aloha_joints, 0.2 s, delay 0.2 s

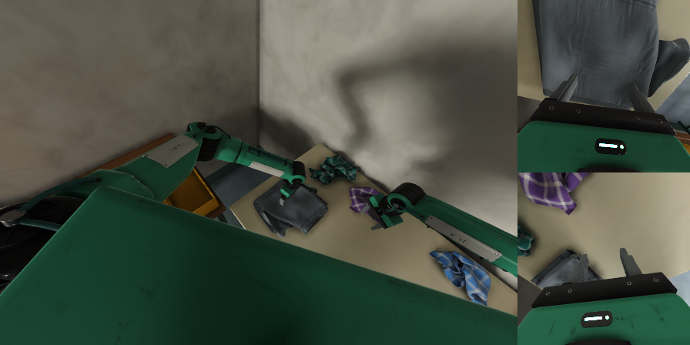R joints 47 62 -80 108 -119 71 107, 465 -340 200, 0 0 -100, -84 -54 0, 60. L joints 63 10 -109 75 68 -62 -41, 517 -14 104, -2 -1 -100, -90 44 2, 96. Torso joints 920. Base. Head 17 57. Camera 123 18 897, 51 16 -84, 29 -96 0
[1.096, 0.168, -1.903, 1.312, 1.194, -1.084, -0.712, 0.87, 0.824, 1.075, -1.390, 1.893, -2.071, 1.234, 1.868, 0.55, 0.920, 0.000, 0.000, 0.000, 0.299, 1.001]

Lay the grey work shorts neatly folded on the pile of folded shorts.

[1.077, 0.178, -1.860, 1.295, 1.212, -1.105, -0.485, 0.87, 0.823, 1.074, -1.391, 1.892, -2.072, 1.233, 1.869, 0.55, 0.921, 0.000, 0.000, 0.000, 0.300, 1.000]
